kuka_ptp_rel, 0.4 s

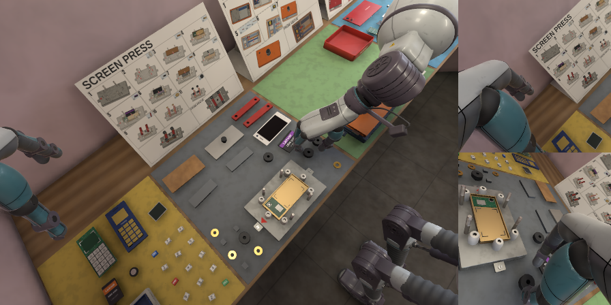R joints 135 33 -100 137 57 -63 67, 514 92 52, 0 0 -100, 68 73 0, 22, tips 22 29 153, 22 87 155, 9 54 93. L joints 20 107 31 89 113 -67 -10, 704 582 325, 0 0 -100, -95 30 0, 119, tips 21 14 152, 30 -130 154, 6 -130 154. Torso joints 280. Camera 395 442 648, 41 -26 -88, -68 -72 -10

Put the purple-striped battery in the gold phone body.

R: PTP_REL {A1 -1.44, A2 0.12, A3 -0.90, A4 -0.30, A5 -1.60, A6 -0.07, A7 0.07}
R: GRIP(21.8)
L: PTP_REL {A1 -0.18, A2 0.11, A3 0.02, A4 -0.11, A5 0.10, A6 0.10, A7 -0.06}
